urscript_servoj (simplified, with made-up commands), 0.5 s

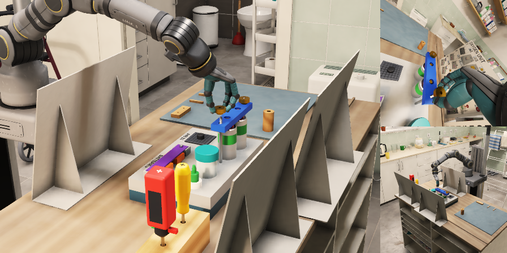R joints 16 48 16 62 25 55 -72, 625 29 204, -1 1 -100, 60 80 0, 21, tips 13 22 104, 20 55 105, 6 56 105. Torso joints 583. Base. Camera 1129 -1123 689, -42 82 -39, 89 45 -1
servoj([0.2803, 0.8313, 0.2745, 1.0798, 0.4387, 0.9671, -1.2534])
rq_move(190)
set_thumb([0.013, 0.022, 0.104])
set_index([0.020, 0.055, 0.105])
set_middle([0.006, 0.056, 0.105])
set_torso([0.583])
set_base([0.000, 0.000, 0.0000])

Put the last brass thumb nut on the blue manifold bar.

servoj([0.2752, 0.8520, 0.2748, 1.0734, 0.4379, 0.9527, -1.2582])
rq_move(237)
set_thumb([0.014, 0.038, 0.100])
set_index([0.019, 0.047, 0.103])
set_middle([0.005, 0.047, 0.102])
set_base([0.000, 0.000, 0.0001])
